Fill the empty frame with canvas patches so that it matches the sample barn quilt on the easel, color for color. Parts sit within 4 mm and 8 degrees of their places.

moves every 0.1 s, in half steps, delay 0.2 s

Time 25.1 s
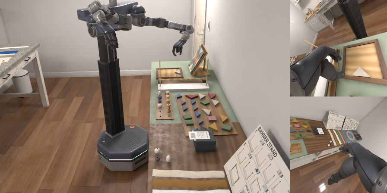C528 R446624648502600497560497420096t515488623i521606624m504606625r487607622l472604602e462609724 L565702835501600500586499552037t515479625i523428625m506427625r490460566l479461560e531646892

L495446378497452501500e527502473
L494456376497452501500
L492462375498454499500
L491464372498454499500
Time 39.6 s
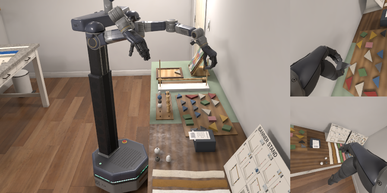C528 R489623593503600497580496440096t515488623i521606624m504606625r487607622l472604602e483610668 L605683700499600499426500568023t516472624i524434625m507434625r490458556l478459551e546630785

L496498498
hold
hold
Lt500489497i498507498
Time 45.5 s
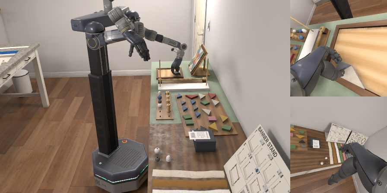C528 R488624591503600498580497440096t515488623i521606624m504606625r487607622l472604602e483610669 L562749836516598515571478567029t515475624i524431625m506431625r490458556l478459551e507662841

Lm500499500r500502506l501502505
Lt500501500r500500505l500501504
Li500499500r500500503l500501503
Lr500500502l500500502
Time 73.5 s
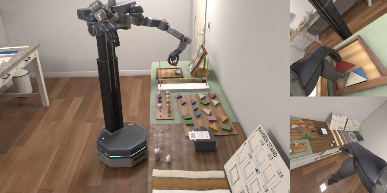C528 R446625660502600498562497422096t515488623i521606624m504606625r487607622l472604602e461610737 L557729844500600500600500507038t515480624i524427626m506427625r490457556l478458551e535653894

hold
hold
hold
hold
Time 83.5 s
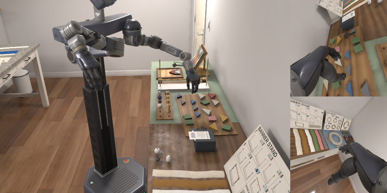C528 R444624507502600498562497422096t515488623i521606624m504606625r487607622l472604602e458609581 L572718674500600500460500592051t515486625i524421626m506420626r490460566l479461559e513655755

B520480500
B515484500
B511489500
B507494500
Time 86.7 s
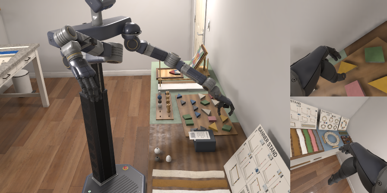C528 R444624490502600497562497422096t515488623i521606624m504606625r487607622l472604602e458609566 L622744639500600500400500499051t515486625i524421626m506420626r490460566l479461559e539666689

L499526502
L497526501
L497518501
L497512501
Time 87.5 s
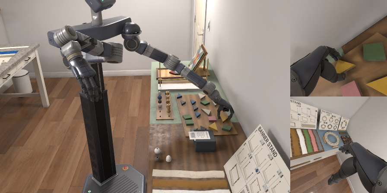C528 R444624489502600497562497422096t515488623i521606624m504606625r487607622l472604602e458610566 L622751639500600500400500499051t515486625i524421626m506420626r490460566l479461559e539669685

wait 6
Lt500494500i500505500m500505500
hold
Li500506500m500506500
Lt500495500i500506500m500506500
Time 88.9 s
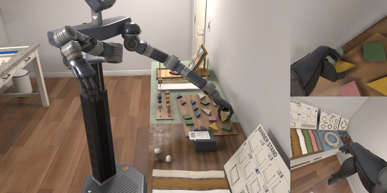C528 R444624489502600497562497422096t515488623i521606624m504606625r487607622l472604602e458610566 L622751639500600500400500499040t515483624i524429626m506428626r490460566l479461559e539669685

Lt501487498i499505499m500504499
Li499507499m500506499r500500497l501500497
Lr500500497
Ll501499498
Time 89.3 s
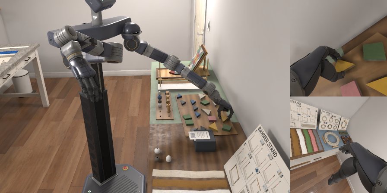C528 R444624489502600497562497422096t515488623i521606624m504606625r487607622l472604602e458610566 L622751639500600500400500499038t515480624i524427625m506426625r490460563l479461556e539669685

Lr500500497l500500498
L496486503e504490505
L496466503r500499497l500500498e508484515
L496446500500510500500e506480532
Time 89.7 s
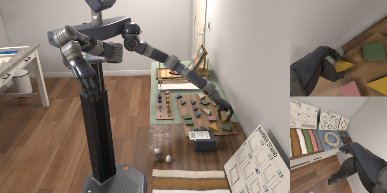C528 R444624489502600497562497422096t515488623i521606624m504606625r487607622l472604602e458610566 L622750640500600500400500499038t515480624i524427625m506427625r490460560l479460554e539668686

L490432497500526500500e504478549
L473430491500538500500r500499498l500499499e499478560
L445442476500546500500e491484561
L423460463500550500500e484494553
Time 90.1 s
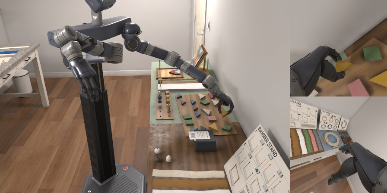C528 R444624489502600497562497422096t515488623i521606624m504606625r487607622l472604602e458610566 L620737639501600500401500516038t515480624i524427625m506427625r490459558l479460552e540663697

L414476458499550502500t500489498r499499499l500499499e486496540
L408486455499550502500e487496534
L408490455500552500500e489496526
L408492455500552500500e493496519
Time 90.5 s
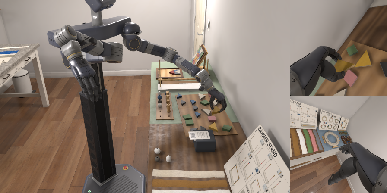C528 R444624489502600497562497422096t515488623i521606624m504606625r487607622l472604602e458610566 L602731630501600500415501552038t515480624i524427625m506427625r490458556l478458551e536662708

L407494457499550502500e498494513
L417496460499546502500e502492505
L435496469499536502500e505490498
L456496480499522502500e505496496
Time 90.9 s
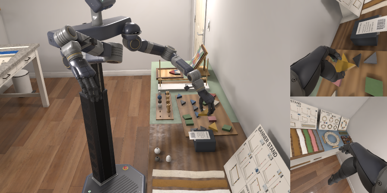C528 R444624489502600497562497422096t515488623i521606624m504606625r487607622l472604602e458610566 L583730621501600500440501580038t515480624i524427625m506427625r490458556l478458551e535661712

L480498492500510500500
hold
L497498501499500502500
hold
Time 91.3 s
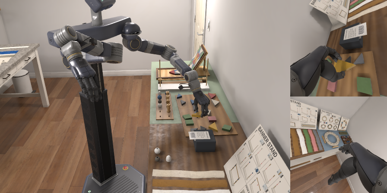C528 R444624489502600497562497422096t515488623i521606624m504606625r487607622l472604602e458610566 L577729618501600500449500586038t515480624i524427625m506427625r490458556l478458551e535660712

hold
B499501500
B497503500
B493506500
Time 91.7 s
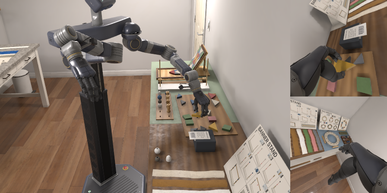C528 R444624489502600497562497422096t515488623i521606624m504606625r487607622l472604602e458610566 L577729618500600500449500586038t515480624i524427625m506427625r490458556l478458551e535660712

L498498504 B490510500
B486514500
B483517500
B479520500
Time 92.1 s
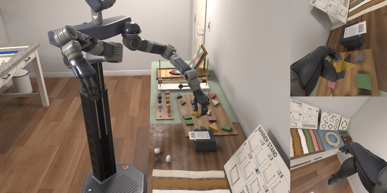C528 R443624495502600498562497422096t515488623i521606624m504606625r487607622l472604602e458609572 L577729624500600500449500586038t515480624i524427625m506427625r490458556l478458551e535660718

B476524500
B473527500
B471529500
B468532500
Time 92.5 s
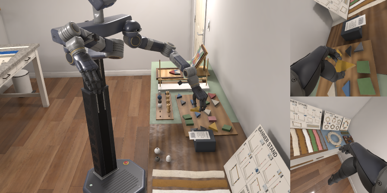C528 R444624510502600497562497422096t515488623i521606624m504606625r487607622l472604602e458609586 L578729639500600500449500586038t515480624i524427625m506427625r490458556l478458551e535660733

B465535500
B462537500
B460539500
B458542500
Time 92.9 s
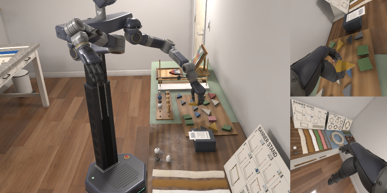C528 R444624532502600497562497422096t515488623i521606624m504606625r487607622l472604602e459610608 L578729661500600500449500586038t515480624i524427625m506427625r490458556l478458551e536660755

B456544500
B454545500
B452546500
B451548500
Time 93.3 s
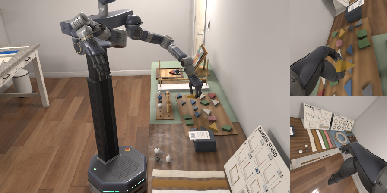C528 R445624560502600497562497422096t515488623i521606624m504606625r487607622l472604602e459610636 L579729689500600500449500586038t515480624i524427625m506427625r490458556l478458551e536660782

L497498501 B450549500
B450550500
B449551500
B448551500
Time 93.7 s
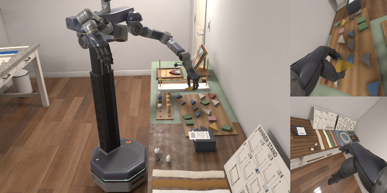C528 R445624591502600497562497422096t515488623i521606624m504606625r487607622l472604602e460610667 L579729720500600500449500586038t515480624i524427625m506427625r490458556l478458551e537660813

B448551500
B448551500
B448551500
Lt502489498m500506498 B449550500
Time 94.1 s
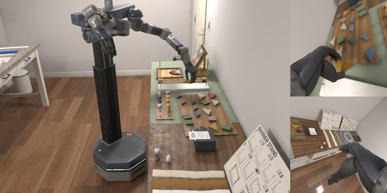C528 R446624620502600497562497422096t515488623i521606624m504606625r487607622l472604602e460610692 L580729748500600500449500586038t515480624i524427625m506427625r490458556l478458551e537660838

B450549500
B451548500
B453547500
B454546500
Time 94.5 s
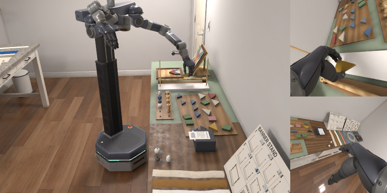C528 R446624656502600497562497422096t515488623i521606624m504606625r487607622l472604602e460610731 L580729784500600500449500586038t516480624i524428625m506427625r490458556l478458551e538660878

B455544500
B457542500
B460540500
B462538500
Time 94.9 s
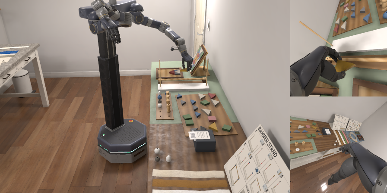C528 R447624684502600497562497422096t515488623i521606624m504606625r487607622l472604602e461610760 L580729813500600499449500586038t516480624i524428625m506427625r490458556l478458551e538660906

B464535500
Lt500489499 B467532500
B470530500
B473527500
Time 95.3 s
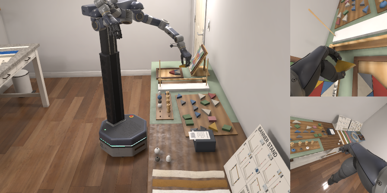C528 R447624707502600497562496422096t515488623i521606624m504606625r487607622l472604602e461610782 L581729835500600499449500586038t516480624i524428625m506427625r490458556l478458551e539660928

B475524500
B478521500
B482518500
B486514500
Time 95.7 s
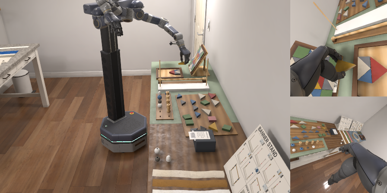C528 R447624722502600497562497422096t515488623i521606624m504606625r487607622l472604602e461610798 L581729851500600499449500586038t515481625i524428625m506427625r490458556l478458551e539660944

B489511500
Lt500488498m500505499 B492508500
hold
hold
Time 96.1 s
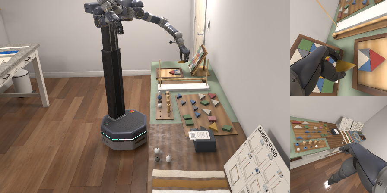C528 R447624730502600497562497422096t515488623i521606624m504606625r487607622l472604602e462610805 L581729858500600500449500586038t515481625i524428625m506427625r490458556l478458551e539660952

hold
hold
hold
hold
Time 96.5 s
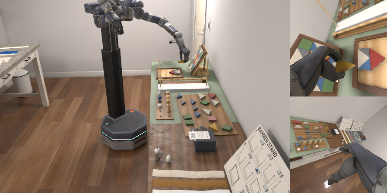C528 R447624729502600498562497422096t515488623i521606624m504606625r487607622l472604602e462610806 L581730858500600500449500586038t514481625i524428625m506427625r490458556l478458551e539660952

L469502500500512500500
L436508494498526499500
L408512491493538496500
L392514492487546495500e476510530
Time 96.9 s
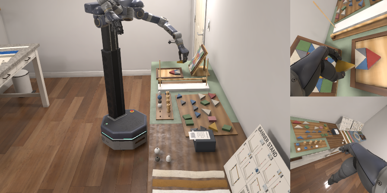C528 R447624730502600497562497422096t515488623i521606624m504606625r487607622l472604602e462610806 L577730858500600499454501589038t514481625i524428625m506427625r490458556l478458551e538660953

L386518491484548496500
L394524493483546498500
L430538496481536497500
L469548500483526498500
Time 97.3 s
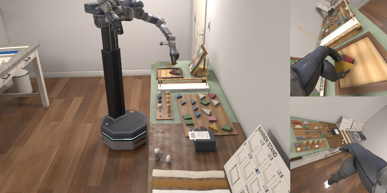C528 R447624730502600497562497422096t515488623i521606624m504606625r487607622l472604602e462610806 L551735856501599487491513599038t514481625i524428625m506427625r490458556l478458551e531665960

L490534502490514502500
hold
hold
hold
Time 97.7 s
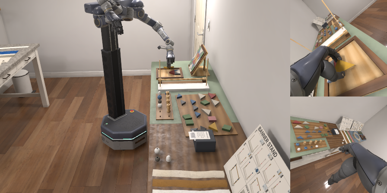C528 R447624730502600497562497422096t515488623i521606624m504606625r487607622l472604602e462610806 L547742855499598479503521598038t514481625i524428625m506427625r490458556l478458551e525673960

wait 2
L497500501
hold
L499500502
hold
Lt502488498i499506499
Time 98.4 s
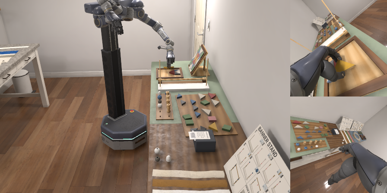C528 R447624730502600497562497422096t515488623i521606624m504606625r487607622l472604602e462610806 L547742855499598479503521598038t514481625i524428625m506427625r490458556l478458551e525673960

hold
L496504498
L496514495498498499500
R497500501 L497524496
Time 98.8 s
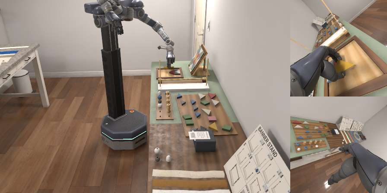C528 R447624730502600497562497422096t515488623i521606624m504606625r487607622l472604602e462610806 L547742855499598479503521598038t515480625i524428626m506427625r490458556l478458551e525673960

L498530499e496516487
L499526497e500512487
L500514496501498498500e502508487
L500502496e502502492
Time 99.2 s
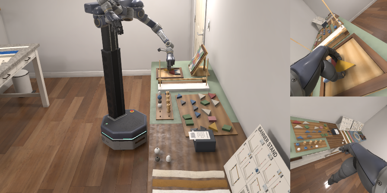C528 R447624730502600497562497422096t515488623i521606624m504606625r487607622l472604602e462610806 L547748854499598479502521598038t515480625i524428626m506427625r490458556l478458551e523676958

L499498497e503500495
Le504502497
hold
hold
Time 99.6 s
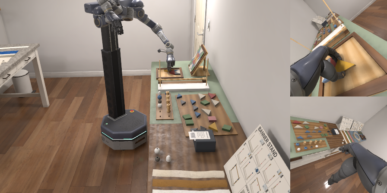C528 R447624730502600497562497422096t515488623i521606624m504606625r487607622l472604602e462610806 L547749853500598479502521598038t515480625i524428626m506427625r490458556l478458551e523677957

Lt500494499i500503499m500502499
Lt500501500i500501500m500501500
Lt500502500i500498500m500498500
Lt500502500i500497500m500497500
Lt500502500i500496500m500496500
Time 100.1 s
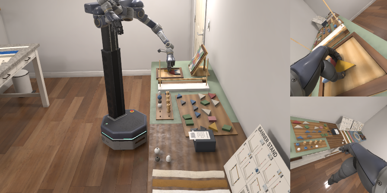C528 R447624730502600497562497422096t515488623i521606624m504606625r487607622l472604602e462610806 L547749853500598479502521598040t515483625i524427626m506427625r490458556l478458551e524677957

Li500498500m500498500
Lt500501500r500501502l500501502
Lt500499500r500501504l501502503
Lr501503505l501502505
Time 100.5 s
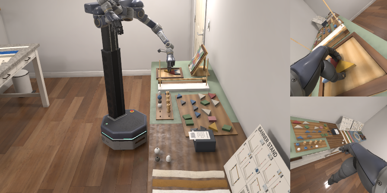C528 R447624730502600497562497422096t515488623i521606624m504606625r487607622l472604602e462610806 L547749853500598479502521598045t515484625i524424625m506423625r490458556l478458551e524677957

Lr500501506l500501503
Ll500500502
Li499500500r500499503l500500502
Lr500500502
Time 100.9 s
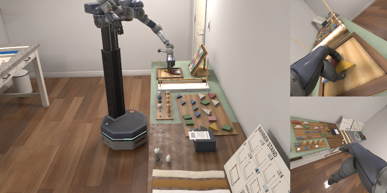C528 R447624730502600497562497422096t515488623i521606624m504606625r487607622l472604602e462610806 L547749853500598479502521598044t515483625i524424625m506423625r490460563l478460556e524677957

L497488501t500506500i500493500m500494500r500500502l501500502
L497470501
L512454508504492500500m500495500l500500502
L531442518511476501500l500500501e537442516
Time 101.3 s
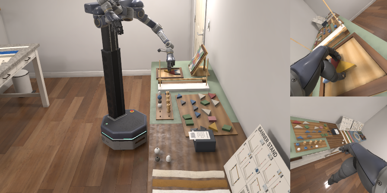C528 R447624729502600497562497422096t515488623i521606624m504606625r487607622l472604602e462610806 L547746853500598479502521598053t515487625i524419626m506419625r490460566l479460558e525675958

L555442528514462503500e526450515
L582454542518454505500e512468511
L598464550517452506500e513476505
L603470553517452506500e520476497
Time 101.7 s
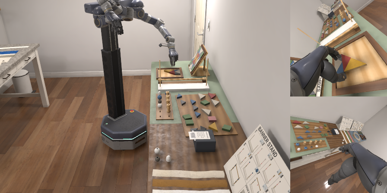C528 R447624730502600497562497422096t515488623i521606624m504606625r487607622l472604602e462610806 L560735860502599490476510597057t515489625i524417625m506417625r490460566l478460559e530665961

L592474549513456505500e517480493
L572478539505464503500e509488496
L544486525502478501500
L517494511501490498500
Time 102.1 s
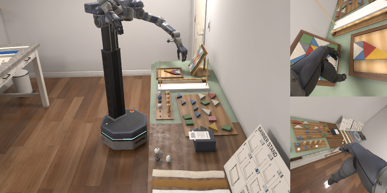C528 R447624730502600497562497422096t515488623i521606624m504606625r487607622l472604602e462610806 L580729871500600500446500584057t515489625i524417625m506417625r490460566l478460559e532660961

L501498503
hold
hold
hold
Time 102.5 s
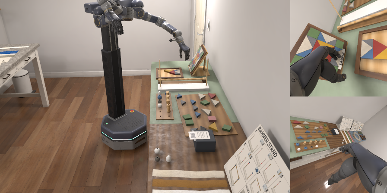C528 R447624730502600497562497422096t515488623i521606624m504606625r487607622l472604602e462610806 L583728872500600500442500582057t515489625i524417625m506417625r490460566l478460559e532660962

hold
L496498500
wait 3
B501499500
B503497500
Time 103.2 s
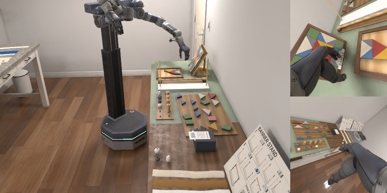C528 R447624730502600497562497422096t515488623i521606624m504606625r487607622l472604602e462610806 L583728872500600500442500582057t515489625i524417625m506417625r490460566l478460559e532661962

B506494500
L497500496 B509491500
B513487500
B516484500
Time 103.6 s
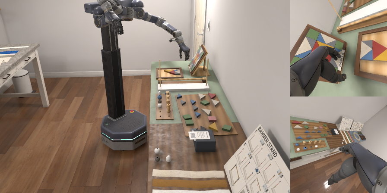C528 R447624727502600497562496422096t515488623i521606624m504606625r487607622l472604602e462610802 L583729869500600500442500582057t515489625i524417625m506417625r490460566l478460559e532661958

L496498498500500500500 B519482500
B522479499
B525475499
B528473500
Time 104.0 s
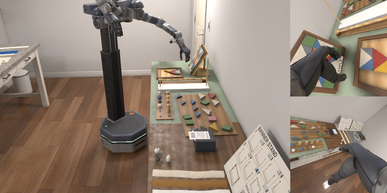C528 R447624715502600497562497422096t515488623i521606624m504606625r487607622l472604602e461610790 L583729856500600500442500582057t515489625i524417625m506417625r490460566l478460559e532661946

B530471500
B533468499
B535465499
B538463500
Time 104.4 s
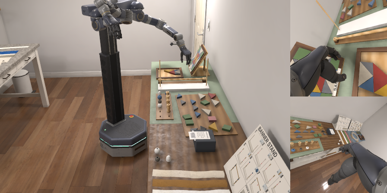C528 R447624696502600497562497422096t515488623i521606624m504606625r487607622l472604602e461610772 L582729838500600500442500582057t515489625i524417625m506417625r490460566l478460559e532661927

B540461500
B542459499
L498498499 B544457499
B546455500
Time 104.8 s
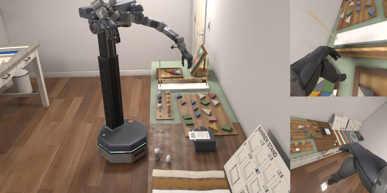C528 R446624671502600497562497422096t515488623i521606624m504606625r487607622l472604602e461610747 L582729812500600500443500582057t515489625i524417625m506417625r490460566l478460559e532661902

B547454500
B548453499
B549452499
B550450499
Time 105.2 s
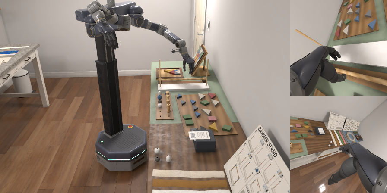C528 R445624641502600497562497421096t515488623i521606624m504606625r487607622l472604602e460610717 L582729783500600500443500582057t515489625i524417625m506417625r490460566l478460559e532661873

B551450500
B552449500
B552449499
B552449499
